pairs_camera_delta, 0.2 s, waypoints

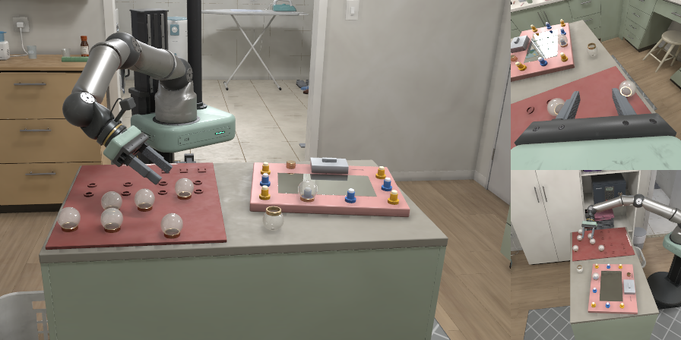R -211 5 1242, 78 62 7, -20 35 -92, 61. Base. Camera 563, 3 -94 -35

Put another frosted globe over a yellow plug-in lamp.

position x=-58 y=-2 z=-1 rotation rx=-0.4 ry=+1.5 rz=+0.2 | base forward=+0 left=+0 turn_left=+0.0
